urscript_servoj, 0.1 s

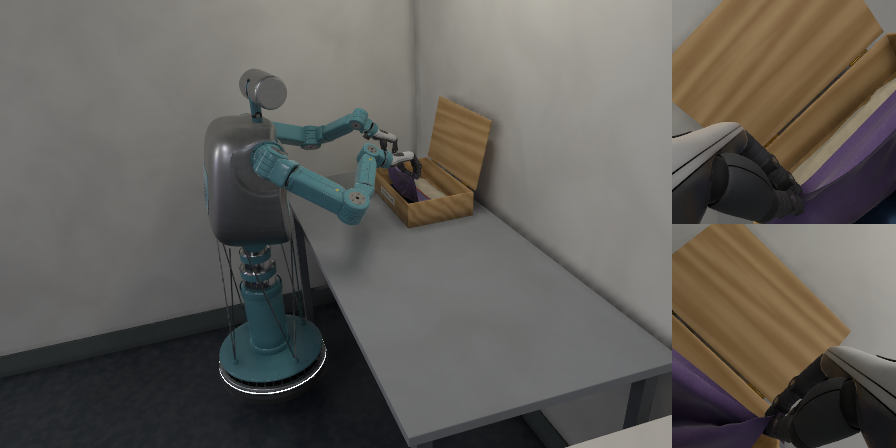R joints 64 34 -57 111 6 -75 62, 630 -145 180, 50 0 -86, 86 0 50, 0, tips 14 42 124, 21 50 125, 2 46 125. L joints 73 21 -53 92 30 -87 48, 631 105 168, 10 -1 -99, -99 3 -10, 0, tips 15 -40 125, 21 -51 126, 2 -49 125. Torso joints 260. Base. Camera -161 -1946 963, 22 87 -44, 95 -29 -8
servoj([1.1151, 0.5938, -1.0017, 1.9364, 0.1079, -1.3172, 1.0773]) # right
rq_move(255) # right
set_thumb([0.014, 0.042, 0.124]) # right
set_index([0.021, 0.050, 0.125]) # right
set_middle([0.002, 0.046, 0.125]) # right
servoj([1.2714, 0.3672, -0.9242, 1.6110, 0.5178, -1.5265, 0.8395]) # left
rq_move(255) # left
set_thumb([0.015, -0.040, 0.125]) # left
set_index([0.021, -0.051, 0.126]) # left
set_middle([0.002, -0.049, 0.125]) # left
set_torso([0.260])
set_base([0.000, 0.000, 0.0000])

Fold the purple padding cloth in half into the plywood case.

servoj([1.1123, 0.5945, -1.0008, 1.9356, 0.1117, -1.3164, 1.0779]) # right
set_thumb([0.019, 0.070, 0.110]) # right
set_index([0.020, 0.033, 0.117]) # right
set_middle([0.005, 0.037, 0.120]) # right
servoj([1.2662, 0.3696, -0.9253, 1.6169, 0.5144, -1.5260, 0.8425]) # left
set_thumb([0.019, -0.073, 0.111]) # left
set_index([0.019, -0.030, 0.116]) # left
set_middle([0.005, -0.039, 0.120]) # left
